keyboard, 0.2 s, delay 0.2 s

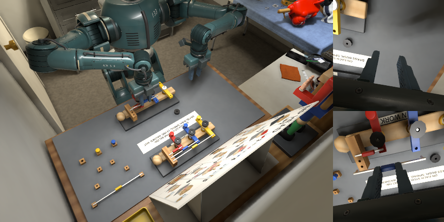R -73 697 567, 0 100 0, 82 0 57, 25. L 142 680 705, 1 100 0, 82 0 57, 33. Base. Camera 1699, 2 80 59, 100 -2 0

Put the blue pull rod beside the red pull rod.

R> a2 f4 w2 x25
